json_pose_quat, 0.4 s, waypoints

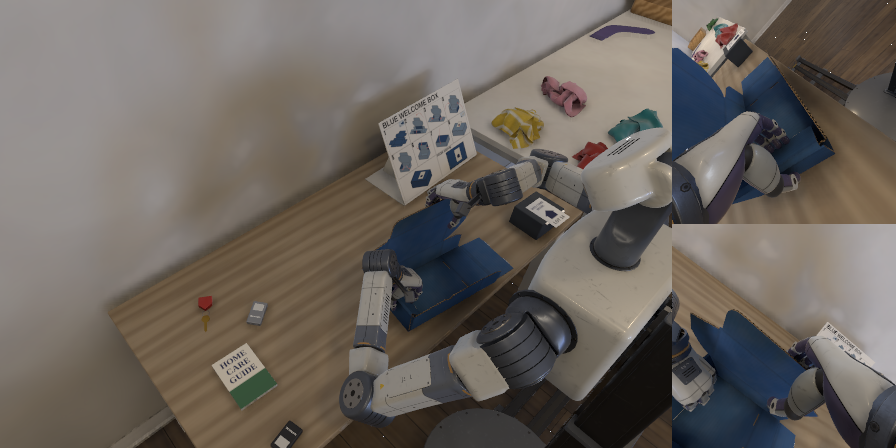R 445 -80 280, 13 0 -99, 99 -4 13, 55, tips 15 12 124, 20 82 126, 4 82 125, -12 82 122, -27 84 109. L 421 52 48, 2 9 -100, 17 98 9, 45, tips 15 -13 123, 21 -73 125, 4 -74 125, -12 -73 122, -28 -75 109. Base. Camera -38 720 1169, 52 -47 -72, -66 -75 1
{"right": {"position": [0.445, -0.080, 0.280], "rotation": [0.047, 0.718, 0.693, 0.047], "gripper": 0.055, "thumb": [0.015, 0.012, 0.124], "index": [0.020, 0.082, 0.126], "middle": [0.004, 0.082, 0.125], "ring": [-0.012, 0.082, 0.122], "little": [-0.027, 0.084, 0.109]}, "left": {"position": [0.421, 0.052, 0.048], "rotation": [0.004, 0.086, 0.995, 0.046], "gripper": 0.045, "thumb": [0.015, -0.013, 0.123], "index": [0.021, -0.073, 0.125], "middle": [0.004, -0.074, 0.125], "ring": [-0.012, -0.073, 0.122], "little": [-0.028, -0.075, 0.109]}, "base": [0.000, 0.000, 0.000]}

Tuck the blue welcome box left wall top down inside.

{"right": {"gripper": 0.054, "thumb": [0.015, 0.011, 0.124], "index": [0.021, 0.081, 0.125], "middle": [0.004, 0.081, 0.125], "ring": [-0.012, 0.082, 0.121]}, "left": {"position": [0.418, 0.053, 0.048], "rotation": [0.004, 0.085, 0.995, 0.047], "gripper": 0.040, "thumb": [0.014, -0.015, 0.124], "index": [0.021, -0.072, 0.125], "middle": [0.004, -0.071, 0.125]}}
